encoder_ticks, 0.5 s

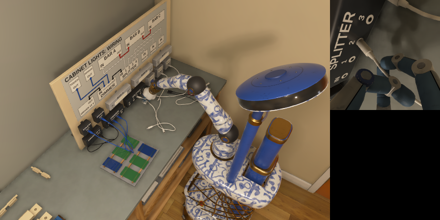R joints -5 35 -13 94 29 21 152, 688 -30 45, 53 2 -85, -85 -1 -53, 10, tips 0 28 100, 5 -1 140, -5 0 141. Torso joints 477. Base. Camera -140 899 1360, 38 -54 -76, -82 -57 0
1986,2449,1900,3121,2374,2289,3779,10,0,28,100,5,-1,140,-5,0,141,477,0,0,2048

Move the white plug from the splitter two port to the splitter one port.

1986,2449,1900,3122,2374,2289,3779,28,0,28,102,17,10,147,-16,10,147,477,0,0,2048
